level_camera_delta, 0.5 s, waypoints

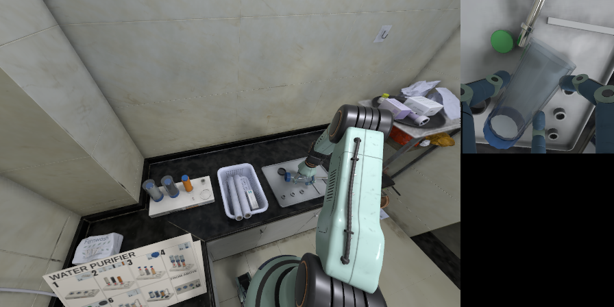R 414 772 495, 0 100 0, -10 0 -99, 65, tips 0 -46 147, 32 21 146, -31 20 146. Base. Head -16 48. Camera 827, 0 74 67, 100 0 0

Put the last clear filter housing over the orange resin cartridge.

R489460500522451520487t500510499i501494500m498496500 B500500500
